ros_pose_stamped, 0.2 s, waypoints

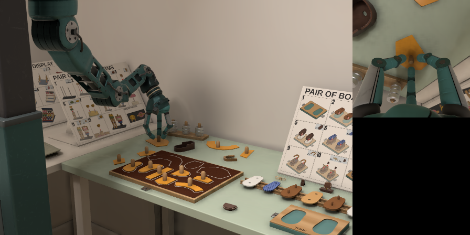R 586 79 792, 0 0 -100, -11 99 0, 29, tips 0 -22 152, 20 12 153, -20 11 153. Base. Camera -736 -1102 1349, 74 61 -27, 63 -77 -1
pose: {position: {x: 0.5859, y: 0.0793, z: 0.7924}, orientation: {x: 0.055, y: -0.998, z: 0.000, w: 0.000}}
gripper: {position: 0.0287}
thumb: {thumb_x: 0.0000, thumb_y: -0.0219, thumb_z: 0.1524}
index: {index_x: 0.0203, index_y: 0.0117, index_z: 0.1525}
middle: {middle_x: -0.0195, middle_y: 0.0113, middle_z: 0.1529}
base: {forward: 0.0000, left: 0.0000, turn_left: 0.000}

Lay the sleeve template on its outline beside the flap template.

pose: {position: {x: 0.5860, y: 0.0793, z: 0.7824}, orientation: {x: 0.049, y: -0.999, z: -0.001, w: -0.003}}
gripper: {position: 0.0155}
thumb: {thumb_x: 0.0000, thumb_y: -0.0159, thumb_z: 0.1524}
index: {index_x: 0.0153, index_y: 0.0087, index_z: 0.1525}
middle: {middle_x: -0.0154, middle_y: 0.0093, middle_z: 0.1526}
base: {forward: -0.0004, left: 0.0000, turn_left: -0.001}
